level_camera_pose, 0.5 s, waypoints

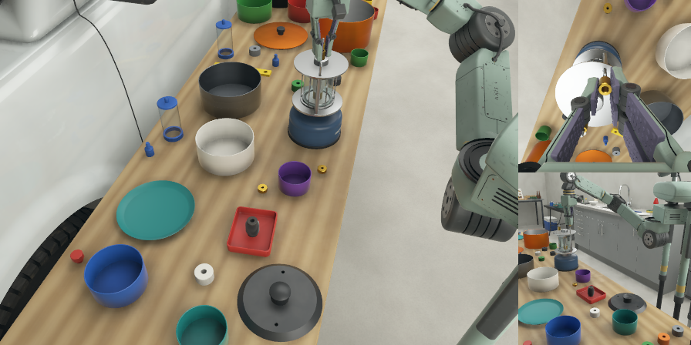R 144 542 943, 0 100 0, -98 0 -20, 13. Base. Camera 847, -1 71 70, 100 1 0
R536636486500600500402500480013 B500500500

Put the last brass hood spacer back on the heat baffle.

R536639486500600500402500480009
